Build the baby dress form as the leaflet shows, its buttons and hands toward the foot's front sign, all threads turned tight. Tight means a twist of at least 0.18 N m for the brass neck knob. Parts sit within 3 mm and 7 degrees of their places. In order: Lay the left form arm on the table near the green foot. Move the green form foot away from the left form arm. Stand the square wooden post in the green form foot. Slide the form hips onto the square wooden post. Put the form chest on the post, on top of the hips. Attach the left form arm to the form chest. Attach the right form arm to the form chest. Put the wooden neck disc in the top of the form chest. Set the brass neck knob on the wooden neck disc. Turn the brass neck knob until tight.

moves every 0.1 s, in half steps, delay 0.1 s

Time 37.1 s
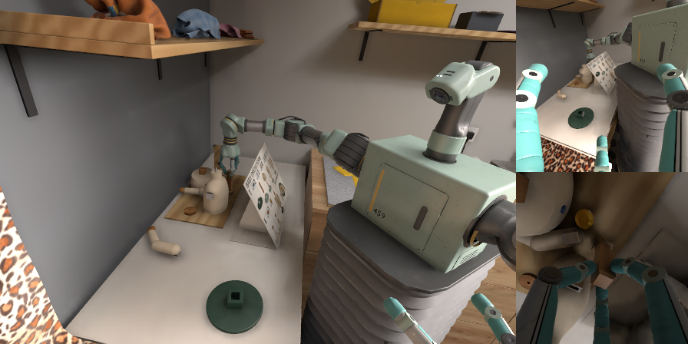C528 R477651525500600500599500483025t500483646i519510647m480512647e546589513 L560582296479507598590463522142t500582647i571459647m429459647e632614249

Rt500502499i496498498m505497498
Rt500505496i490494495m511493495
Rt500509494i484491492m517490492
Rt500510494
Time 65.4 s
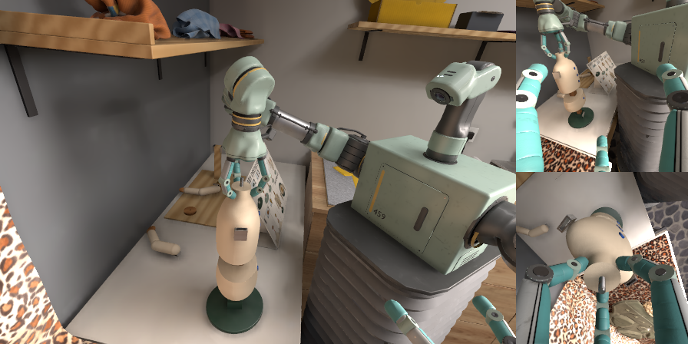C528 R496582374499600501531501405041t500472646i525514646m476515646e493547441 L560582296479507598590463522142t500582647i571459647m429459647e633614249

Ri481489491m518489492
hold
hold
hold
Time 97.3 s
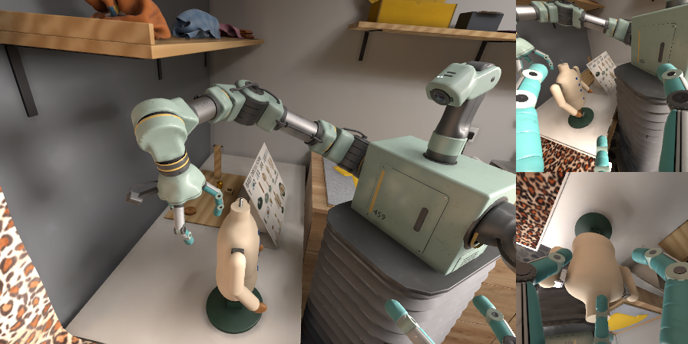C528 R469597366519596519507479598087t500449646i545525646m455525647e495541415 L561582296479507598590463522142t500582647i571459647m429459647e633614249

R461552629509536504500
R467558629506536507500
R470562628504538510500
R473562627502538512500
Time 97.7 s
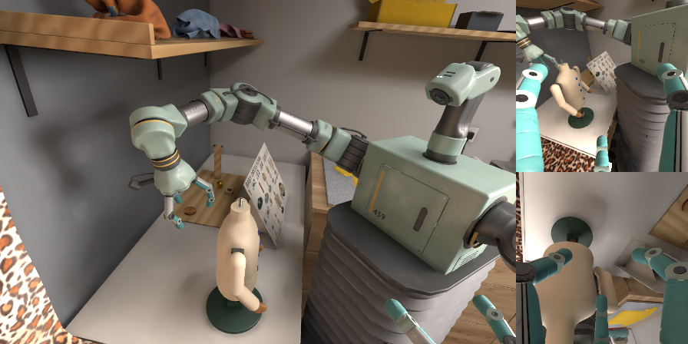C528 R462606387522595521528474592087t500449646i545525646m455525647e493545431 L561582296479507598590463522142t500582647i571459647m429459647e633614249

R473562625498538514500
R476564624498538516500
R476566624494538519500
R476566624494538521500
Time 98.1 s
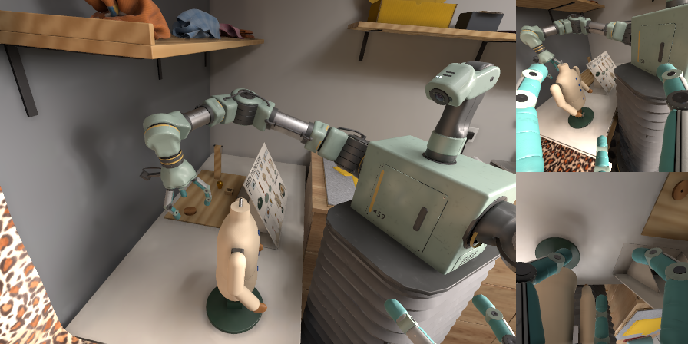C528 R456617409519597516550477583087t500449646i545525646m455525647e494553452 L561582296479507598590463522142t500582647i571459647m429459647e633614249

R476566624491538522500
R477568622489538522500
R477568622488538523500
R477568622488536523500
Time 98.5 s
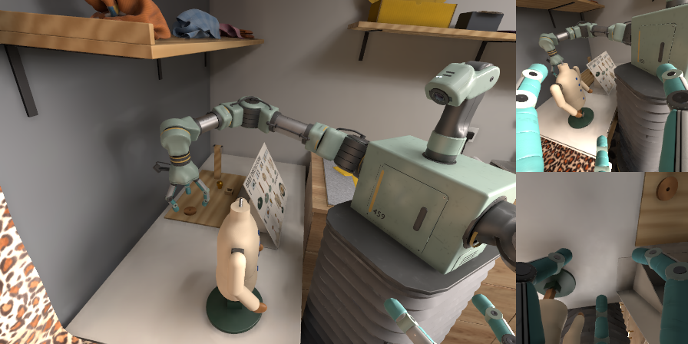C528 R452629430509599508570488570087t500449646i545525646m455525647e500562471 L561582296479507598590463522142t500582647i571459647m429459647e633614249

R477566622488534523500
R475566621486534524500
R475566621486532524500
R474564623486530524500
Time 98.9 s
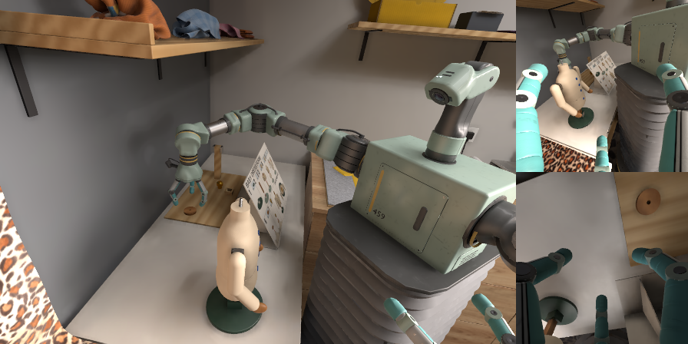C528 R447642451497600500584503554087t500449646i545525646m455525647e509571487 L560582296479507598590463522142t500582647i571459647m429459647e632614249

R475562621486528524500
R477560620488526523500
R479552606489522522500
R484542588493516519500
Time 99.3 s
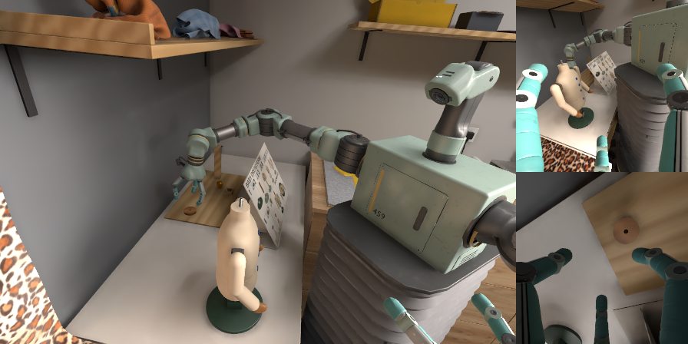C528 R442653472482598493591519538087t500449646i545525646m455525647e518577496 L560582296479507598590463522142t500582647i571459647m429459647e632614249

R489524554
R496510526
hold
hold
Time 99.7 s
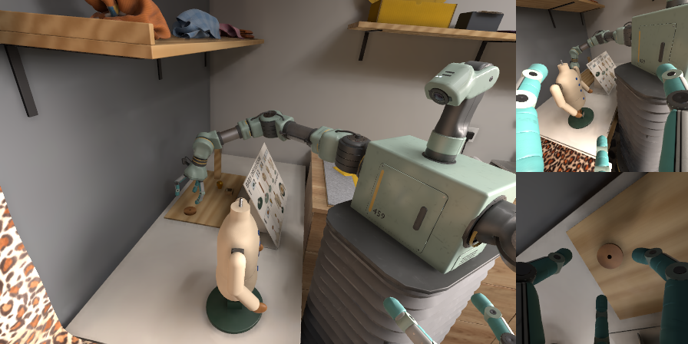C528 R439659484474596491591528530087t500449646i545525646m455525647e521580498 L560582296479507598590463522142t500582647i571459647m429459647e632614249

hold
hold
hold
R503496497
R504496495
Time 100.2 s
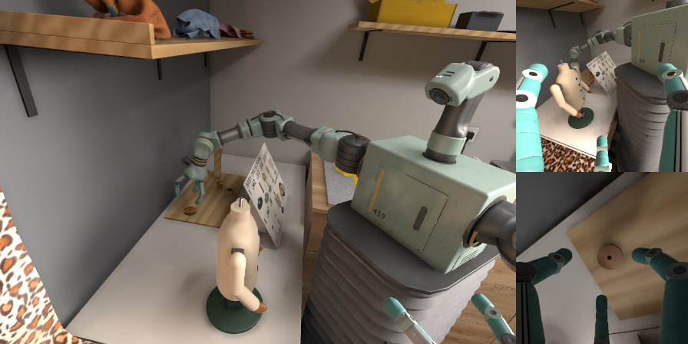C528 R439659484474596492591528531087t500449646i545525646m455525647e520580498 L560582296479507598590463522142t500582647i571459647m429459647e632614249

hold
hold
hold
R495522496t500504500i497499500m503499500
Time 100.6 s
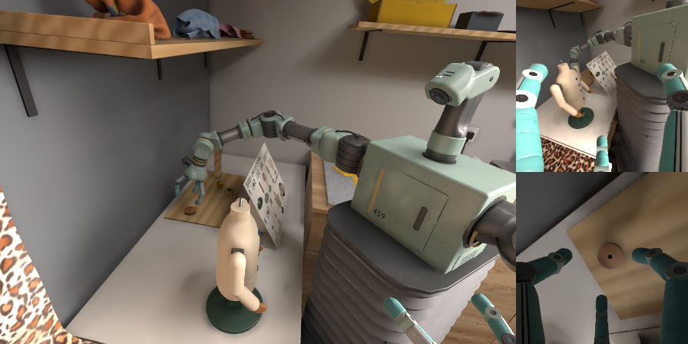C528 R439659483474596492591528531087t500449646i545525646m455525647e521580499 L560582296479507598590463522142t500582647i571459647m429459647e632614249

R490548494t500505500i495498500m504498500
R484570491m504498500
R481570493t500503500i496498500m504498500
R483560493t500509499i488493498m512493498
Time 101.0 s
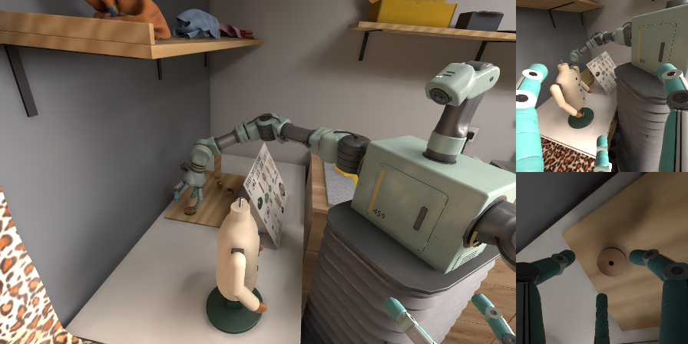C528 R437668482474596491591527531078t500453646i541524646m459524647e517582495 L560582296479507598590463522142t500582647i571459647m429459647e632614249

R489546496t500501500i500499500m501500500
R495526496499502502500t500498500
Ri505503501
hold
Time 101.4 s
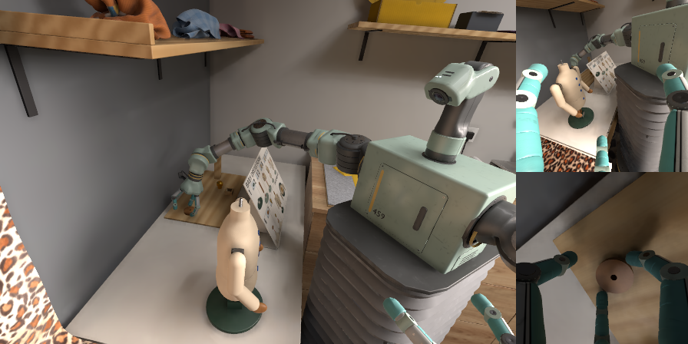C528 R435676481474596491591528530073t500455646i539522646m462522647e513586491 L560582296479507598590463522142t500582647i571459647m429459647e632614249

R502496501500500500500
R502496501
hold
Ri492495500m509495500
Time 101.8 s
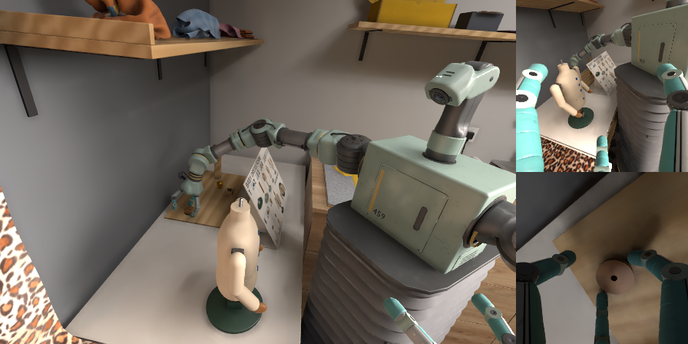C528 R434676481474596491591528530075t500454646i539523647m460523647e513586490 L560582296479507598590463522142t500582647i571459647m429459647e632614249

Ri495497502m505497502
Ri495497502m505497502
Ri495497502m505497502
Ri495497502m505497502
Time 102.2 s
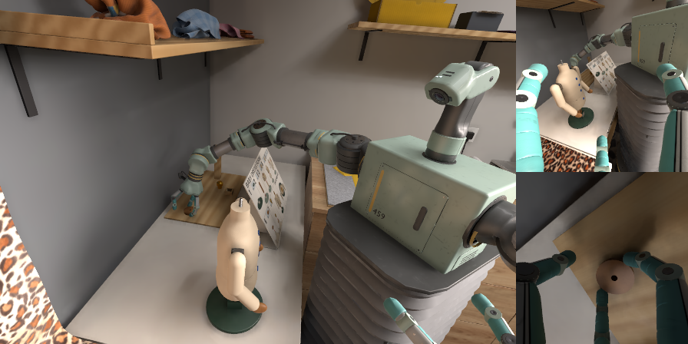C528 R435676481474596491591528530067t500454646i534520648m466520648e513586490 L560582296479507598590463522142t500582647i571459647m429459647e632614249

Ri495497502m505497502
Ri495498501m505497501
Ri494498501m505497501
Ri494499501m506498501
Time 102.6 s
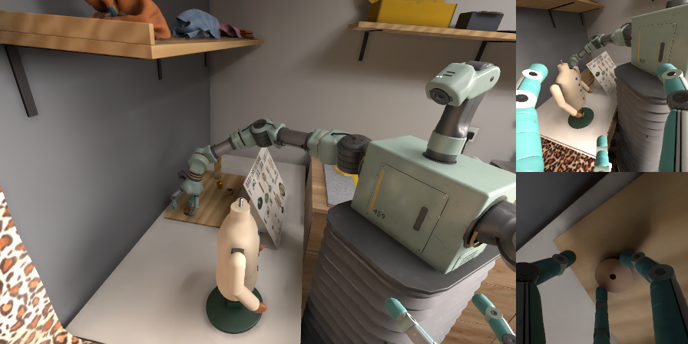C528 R435675481474596491591528530063t500454646i531517651m468517651e513586490 L561582296479507598590463522142t500582647i571459647m429459647e632614249

Ri493500501m506499501
Ri492501501m508500501
Ri490500500m509500500
hold
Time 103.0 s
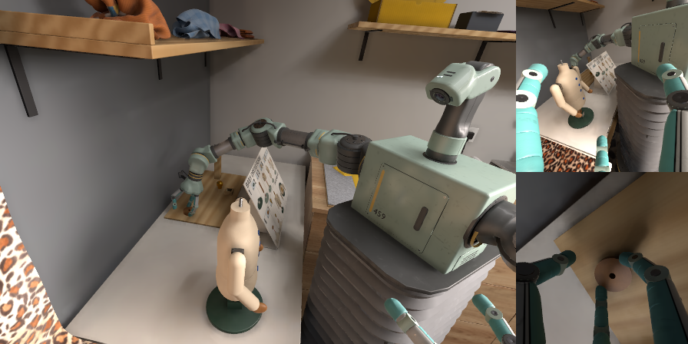C528 R435675481474596491591528530062t500454646i531517653m468517653e513586490 L561582296479507598590463522142t500582647i571459647m429459647e632614249

Rm509499499
R503498497
R508476490500496500500
R513446479500492500500
R525412458500488500500
R538394438499486502500
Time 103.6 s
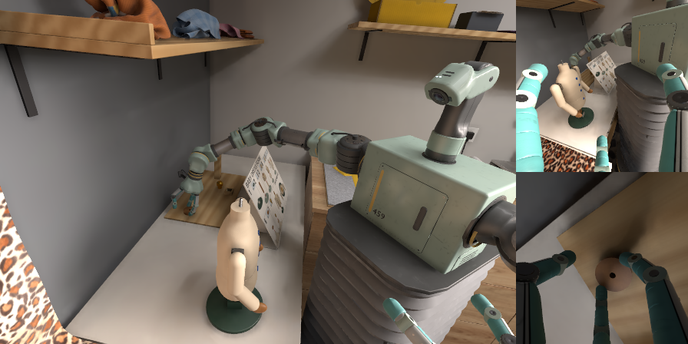C528 R435672480474596491591527532062t500454646i530518653m468517653e514584492 L560582296479507598590462522142t500582647i571459647m429459647e632614249

R549388421500484500500m509499500
R551392411500482500500
R549394405500482500500
R549398401500482500500
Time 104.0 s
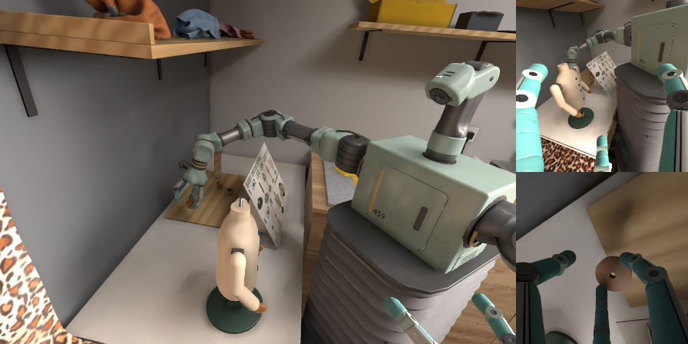C528 R442654468475596489587528540062t500454646i530518653m468518654e521578499 L561582296479507598590463522142t500582647i571459647m429459647e632614249

R552400402500482500500
R559402403499482497500
R563404403499482497500
R567406404498482499500e486476486
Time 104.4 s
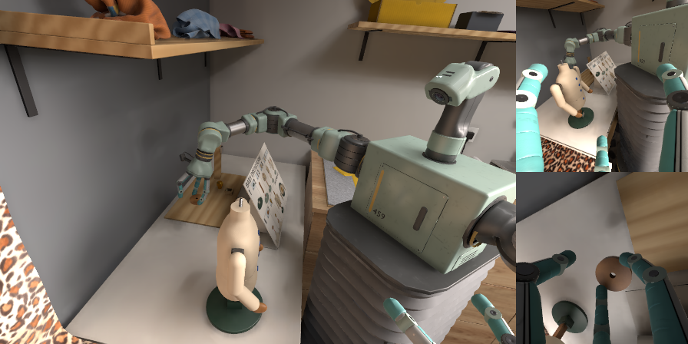C528 R451637451476596486583528549062t500454646i530518653m468518654e522576500 L560582296479507598590462522142t500582647i571459647m429459647e632614249

R566408401500482500500e477470478
R563408403500482500500
R562408400501482498500
R562408400501482498500
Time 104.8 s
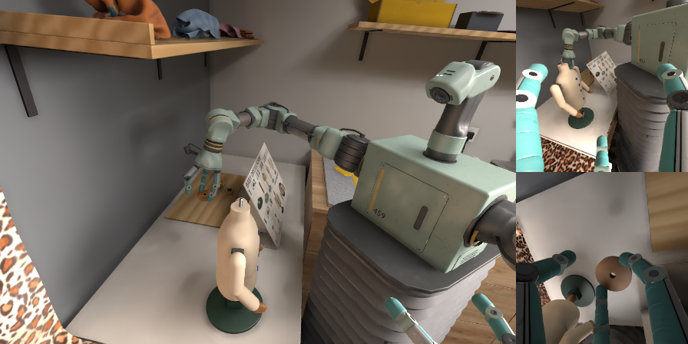C528 R462621434477596484577528557062t500454646i530518653m468518654e520571498 L560582296479507598590463522142t500582647i571459647m429459647e632614249

R561410397501482498500
R561410397500482500500
R561410397498482499500
R563412398498482499500e456438428
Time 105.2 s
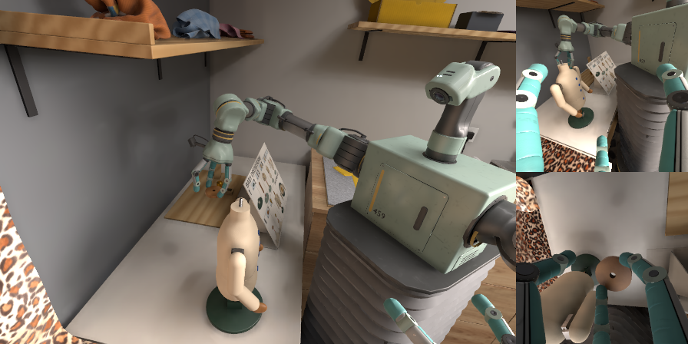C528 R472606416479596482571527565062t500454646i530518653m468518654e512564489 L560582296479507598590463522142t500582647i571459647m429459647e632614249

R563412396500482500500e458432423
R563414396500482500500e462428413
R563414396500482500500
R562416395500482500500
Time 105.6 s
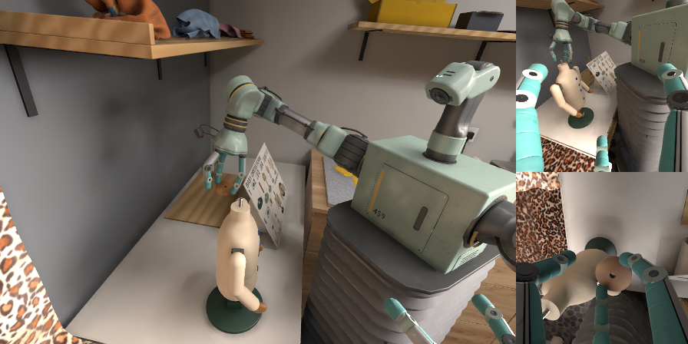C528 R482591398481596480563528572062t500454646i530518653m468518654e505553477 L560582296479507598590463522142t500582647i571459647m429459647e632614249

R563418396500482500500
R560422399498482499500
R556434410498484499500
R546448424498488499500
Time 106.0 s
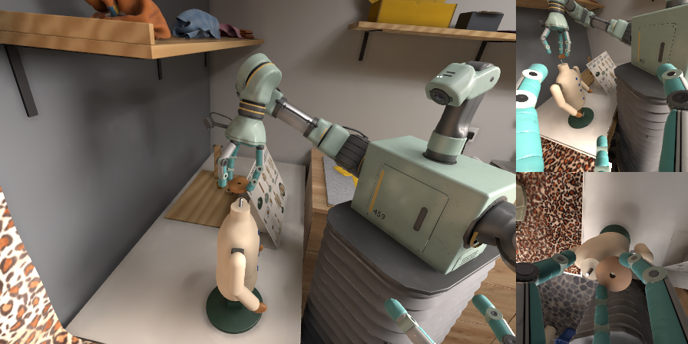C528 R493577380484596478555527579062t500454646i530518653m468518654e501541460 L561582296479507598590463522142t500582647i571459647m429459647e632614249

R530468452500492500500
hold
hold
R500498504498500499500
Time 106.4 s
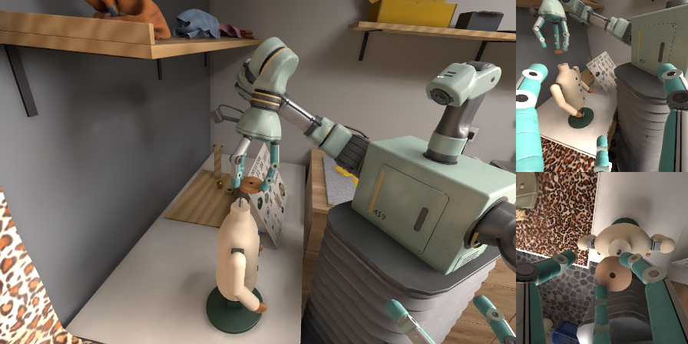C528 R499571369485596477550527582062t500454646i530518653m468518654e500535449 L561582296479507598590463522142t500582647i571459647m429459647e632614249

hold
R500502504
R491516507496500500500
R479532509491500501500
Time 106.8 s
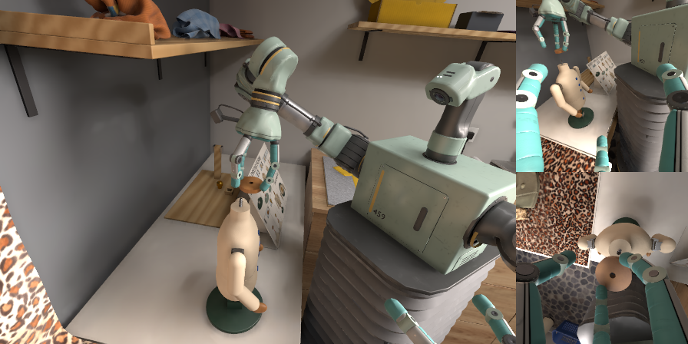C528 R499571369485596477550528582062t500454646i530518653m468518654e500535449 L561582296479507598590463522142t500582647i571459647m429459647e632614249

R472542510489500500500
R474544511491500501500
R484534508
R493526506
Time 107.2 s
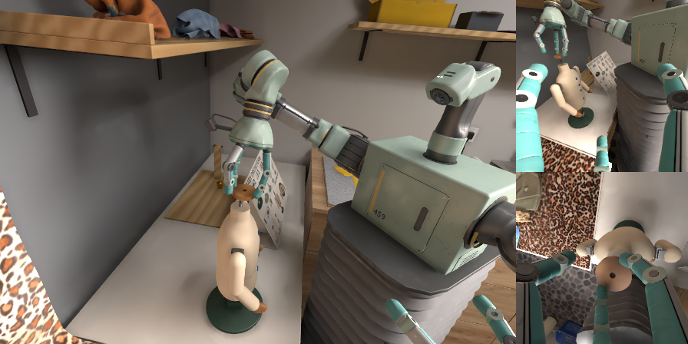C528 R495577370485595472550532580062t500454646i530518653m468518654e498542454 L561582296479507598590463522142t500582647i571459647m429459647e632614249

R501522503
R504526501
R502528501
R501526503
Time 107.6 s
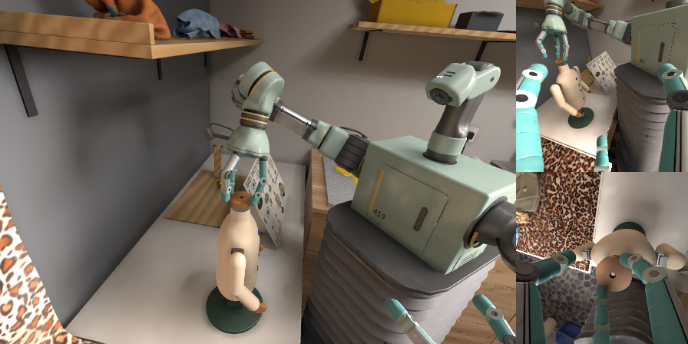C528 R494582370485595471550533580062t500454646i530518653m468518654e497545455 L561582296479507598590463522142t500582647i571459647m429459647e632614249

R501516503
hold
hold
Ri493499499m507499499
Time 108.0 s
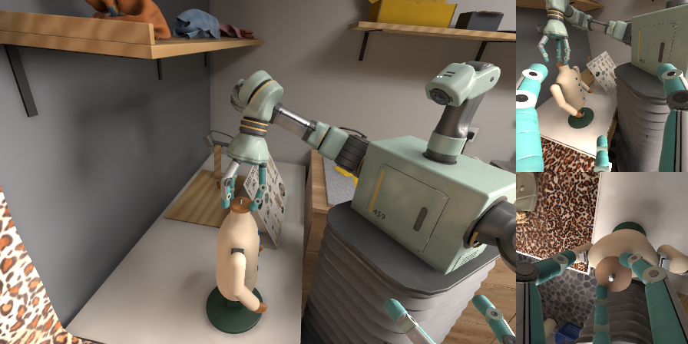C528 R494585371485595471550533580062t500454646i530517653m468518654e497547455 L561582296479507598590463522142t500582647i571459647m429459647e632614249

R500496504i498500500m502500500
R503482508t500499500i501501500m499500500
R505468519t500497500i502502500m498502500
R507466548503500499500t500496500i503502499m497502499
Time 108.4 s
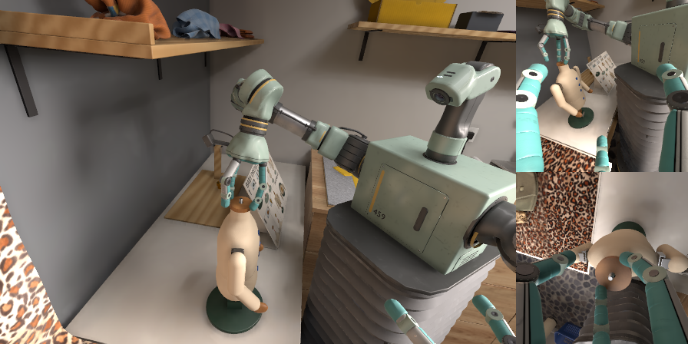C528 R494584371485595471550532580064t500454646i531518653m467518654e497547455 L560582296479507598590462522142t500582647i571459647m429459647e632614249

R504478581508498497500t500492500i505503496m497503496
R497500615513496494500t500491500i509505495m494504494
R485518632518494492500t500495500i507504495m494504494
R476534639519492490500t500501500i503502497m497502496
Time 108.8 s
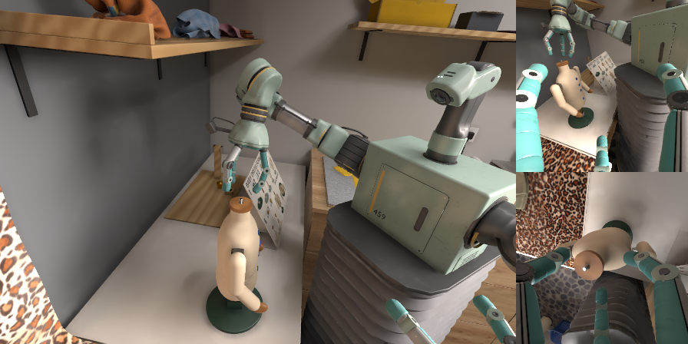C528 R494582385487596476550527582077t500445646i537521649m464520650e500546464 L561582296479507598590463522142t500582647i571459647m429459647e632614249

R468544638522490489500t500504500i499499498m500500498
R461552633522490487500t500506500m502499499
R457558627522490487500t500506500i498499499
R454566624521490485500t500507501
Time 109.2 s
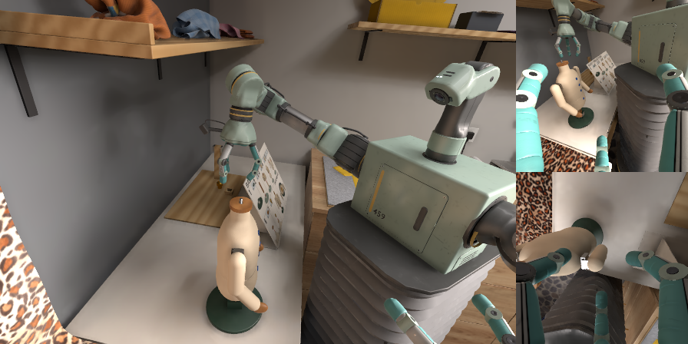C528 R488590409495599487546514587075t500449646i537521647m462521647e507552480 L561582296479507598590463522142t500582647i571459647m429459647e632614249

R453570621521490485500t500507500m501500500
R454574619521488485500t500506500
R453574617520488487500
R455576616520488487500t500502500
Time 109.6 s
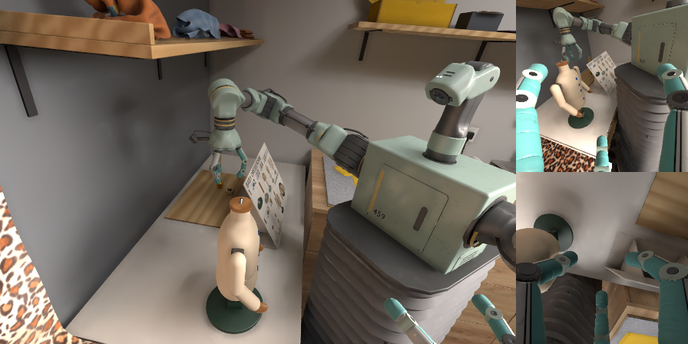C528 R480602430505600499541499591069t500457647i536521646m463521647e513559489 L560582296479507598590463522142t500582647i571459647m429459647e632614249

R455578616518488488500
R458580615518486488500e511518515
R460580615515486489500
R464578617515486491500
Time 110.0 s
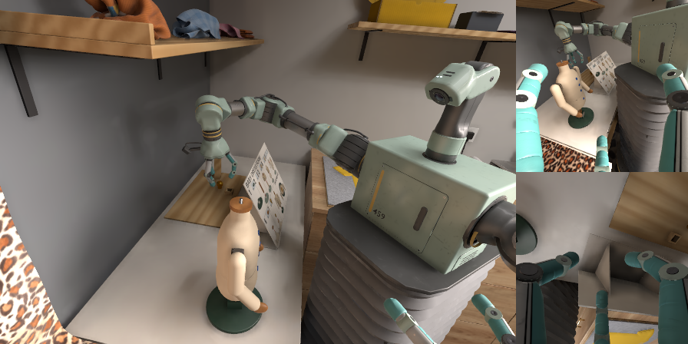C528 R473616450513599510534486593068t500458647i536521646m463521647e516564493 L560582296479507598590463522142t500582647i571459647m429459647e632614249

R467578620514488493500
R470578622510488496500
R474576623510488497500
R480574625506488500500
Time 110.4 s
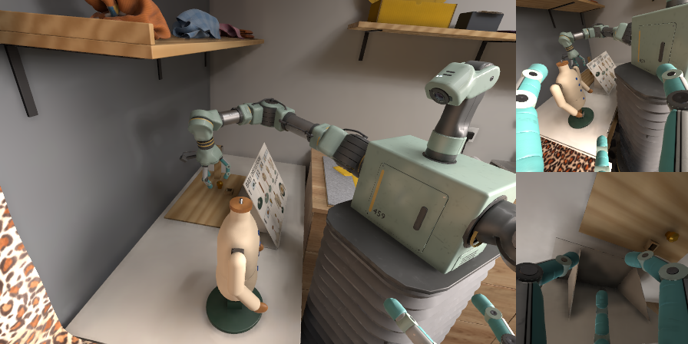C528 R466630471517597518526478594068t500458647i536521646m463521647e518568495 L560582296479507598590463522142t500582647i571459647m429459647e633614249

R485570628505488504500
R493566631501488507500
R497562635500488511500
R503556637497490514500
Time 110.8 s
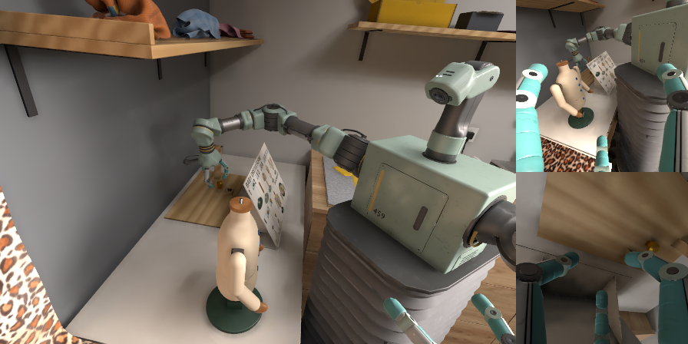C528 R464643494514597521520476595068t500458647i536521646m464521647e522573499 L560582296479507598590463522142t500582647i571459647m429459647e632614249

R507552639495492517500
R513546639489494522500
R518538637488496525500
R523528626485498526500
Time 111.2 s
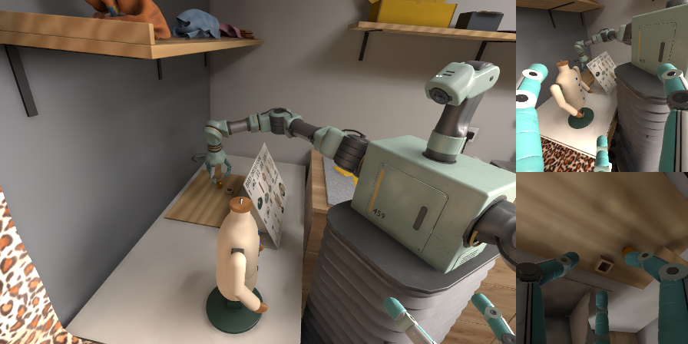C528 R464653518503598517517483597068t500458647i536521646m464521647e530578505 L560582296479507598590463522142t500582647i571459647m429459647e632614249

R520518605486500524500
R514510566491500518500
R507502531
hold
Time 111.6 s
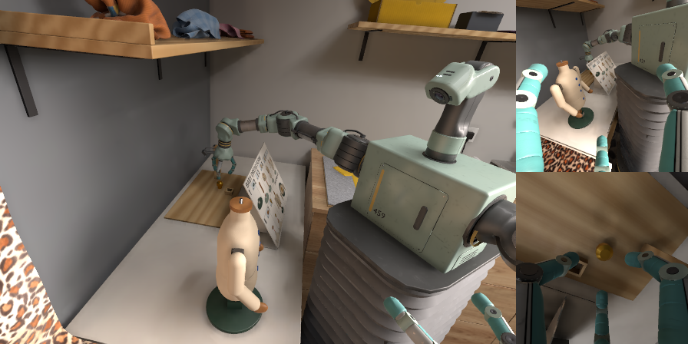C528 R467657534490599509518492598068t500458647i536521646m464521647e538581510 L561582296479507598590463522142t500582647i571459647m429459647e632614249

R503496499500500500500
R503496499
hold
hold
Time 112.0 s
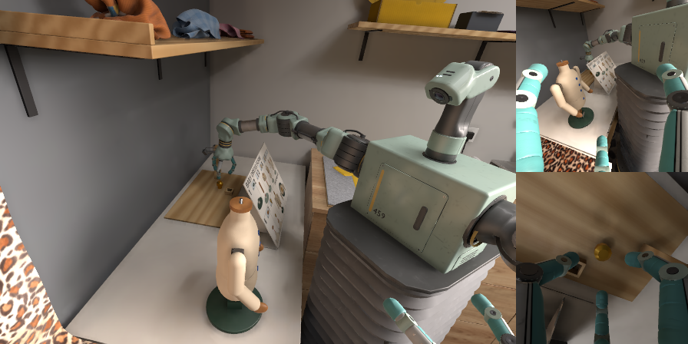C528 R467657535490599509518493598068t500458647i536521646m464521647e538581510 L560582296479507598590463522142t500582647i571459647m429459647e632614249

R499522502t500504500i497498500m504498500
R497548503t500511500i490494500m510494500
R493570506t500507499i491495499m509495498
R493572506t500502500i499499500m502499500
R495560507t500501500i499499500m501499500
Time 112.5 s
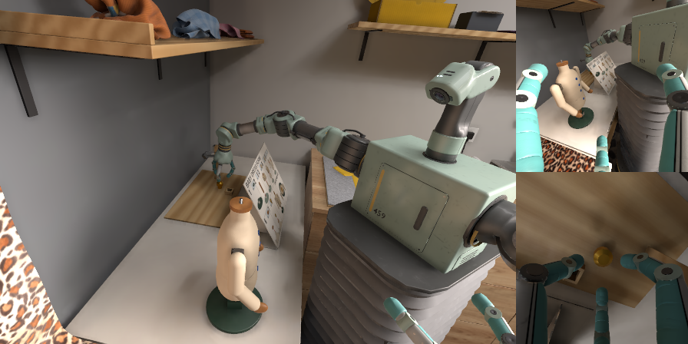C528 R466664535490599509518493598052t500466647i529517646m471517647e534581508 L560582296479507598590463522142t500582647i571459647m429459647e632614249

R498546506t500512497i487492496m514492496e461512474 Le497502501
R499526502t500503500i498499500m503499500
Rt500507499i492496498m508495498
Rt500497502i504503502m495503502
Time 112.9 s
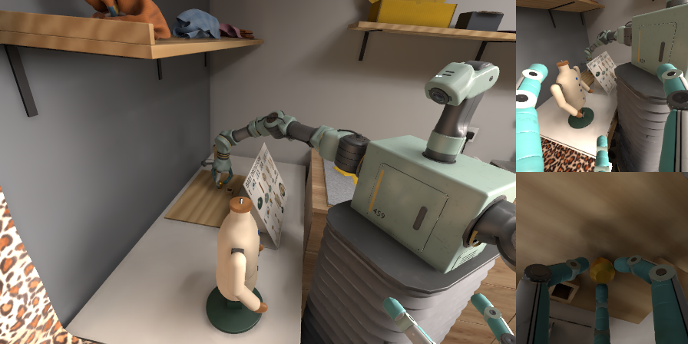C528 R465673536490599510518492598036t500473645i522513644m479512645e527582503 L560582296479507598590463522142t500582647i571459647m429459647e632614249

hold
hold
Rt500504500i498498501m503498501
Rt500506500m504498500
